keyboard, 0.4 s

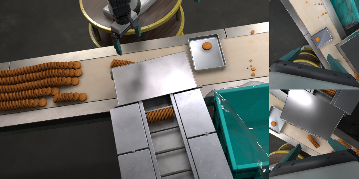R -189 1224 1042, 0 100 0, -64 0 -77, 110. L 146 1170 1248, 0 100 0, -64 0 -77, 110. Camera 2358, -11 83 55, 99 13 0

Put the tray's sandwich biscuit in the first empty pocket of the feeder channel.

R> d18 f7 w10 k1 l1 x40 L> d9 f1 w12
